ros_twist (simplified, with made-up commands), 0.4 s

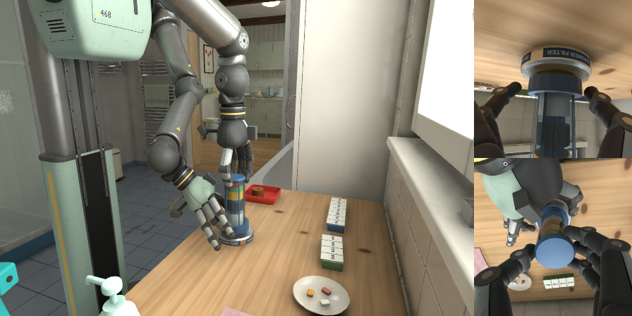R 517 -91 158, 1 1 -100, 0 100 1, 44, tips 0 -29 143, 23 22 145, 0 33 146, -23 23 145. L 511 -95 44, 68 22 -70, -31 95 0, 83, tips 0 51 145, 23 -102 129, 0 -49 146, -23 -102 130. Base. Camera 773 -702 385, -36 90 -25, 93 38 0

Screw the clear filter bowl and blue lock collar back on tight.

right_twist: {linear: {x: 0.000, y: 0.000, z: 0.000}, angular: {x: 0.00, y: 0.00, z: 0.00}}
right_gripper: {position: 0.030}
right_thumb: {thumb_x: 0.000, thumb_y: 0.000, thumb_z: 0.000}
right_index: {index_x: 0.000, index_y: 0.000, index_z: 0.000}
right_middle: {middle_x: 0.000, middle_y: 0.000, middle_z: 0.000}
right_ring: {ring_x: 0.000, ring_y: 0.000, ring_z: 0.000}
left_twist: {linear: {x: 0.001, y: -0.002, z: 0.002}, angular: {x: -0.01, y: 0.00, z: 0.21}}
left_gripper: {position: 0.067}
left_thumb: {thumb_x: 0.000, thumb_y: -0.025, thumb_z: 0.000}
left_index: {index_x: 0.000, index_y: 0.000, index_z: 0.000}
left_middle: {middle_x: 0.000, middle_y: 0.019, middle_z: 0.000}
left_ring: {ring_x: 0.000, ring_y: 0.000, ring_z: 0.000}
cmd_vel: {linear: {x: 0.000, y: 0.000}, angular: {z: 0.000}}
